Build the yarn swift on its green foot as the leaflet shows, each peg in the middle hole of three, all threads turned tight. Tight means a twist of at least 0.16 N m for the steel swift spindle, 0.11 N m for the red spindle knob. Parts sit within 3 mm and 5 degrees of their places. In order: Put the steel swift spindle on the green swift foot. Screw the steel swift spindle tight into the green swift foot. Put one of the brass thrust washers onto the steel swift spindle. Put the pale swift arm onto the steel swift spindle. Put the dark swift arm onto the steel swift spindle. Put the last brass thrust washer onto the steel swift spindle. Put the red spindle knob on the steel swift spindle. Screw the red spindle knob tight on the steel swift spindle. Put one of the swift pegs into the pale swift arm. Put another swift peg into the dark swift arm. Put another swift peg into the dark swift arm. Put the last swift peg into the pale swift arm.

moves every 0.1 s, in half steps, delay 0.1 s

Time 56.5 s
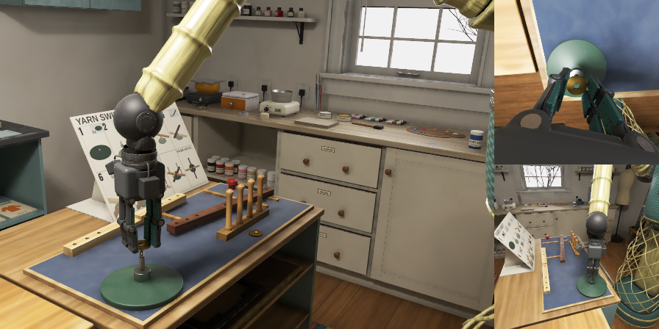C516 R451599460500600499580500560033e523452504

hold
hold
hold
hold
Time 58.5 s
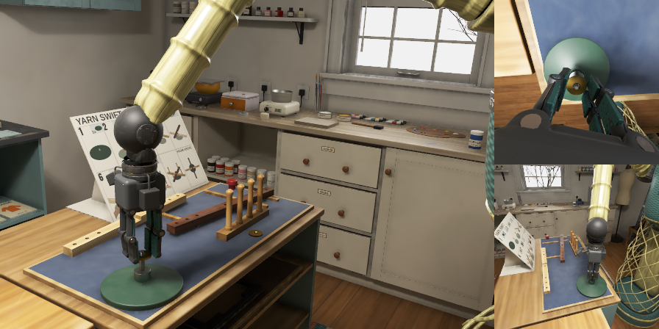C516 R451604460501600499580500560033e522456504

R500512502
R502512502
R502512502
R500512502
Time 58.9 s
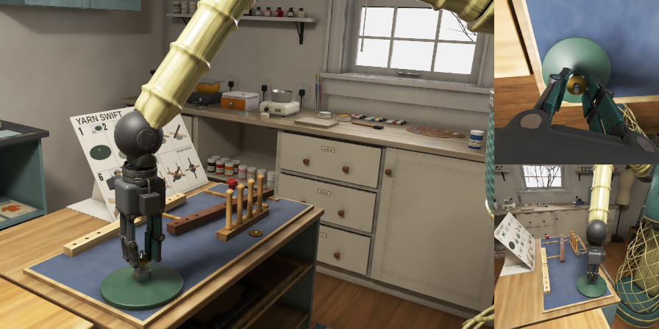C516 R451606460500600499580500560033e521457503

R500512502
R500512502
R502512502
R502512504
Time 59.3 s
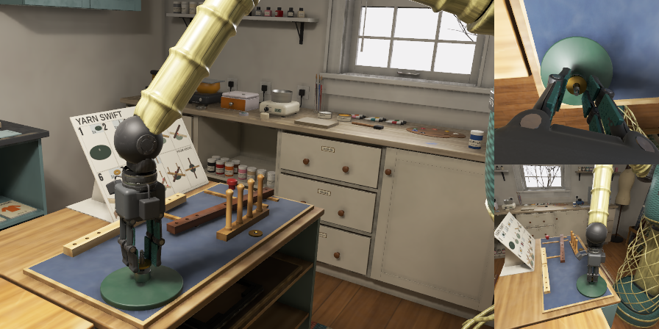C516 R451609460500600499580500560033e520459503

R502512504
R500512502
R500510502
R500508502
